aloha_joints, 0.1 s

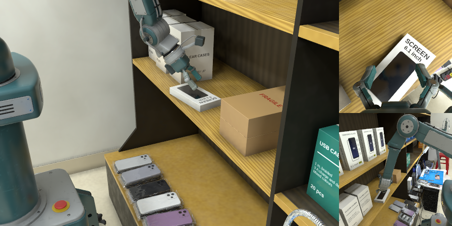R joints -7 54 106 73 -30 -30, 590 -26 55, 49 -42 -76, -66 -75 0, 66. Camera 29 -901 488, 42 79 -46, 88 -47 -1
[-0.123, 0.942, 1.846, 1.279, -0.523, -0.532, 0.94]

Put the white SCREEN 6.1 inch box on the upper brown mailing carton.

[-0.122, 0.949, 1.842, 1.273, -0.524, -0.526, 0.94]
